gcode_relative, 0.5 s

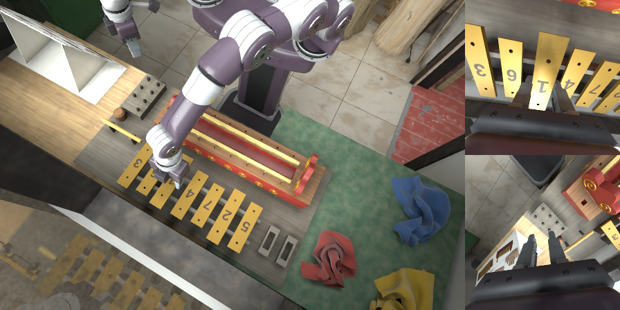R 340 -266 1016, 0 0 -100, 56 83 0, 26. L 597 20 888, 14 0 -99, -1 100 0, 40. Base. Camera 716 249 1675, -33 -14 -93, -50 87 5

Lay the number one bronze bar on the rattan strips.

T1 G91 G1 X-0.4 Y0.1 Z0.1
T2 G91 G1 X-48.5 Y78.3 Z35.0 A0.0 B0.1 C0.4 S29.4
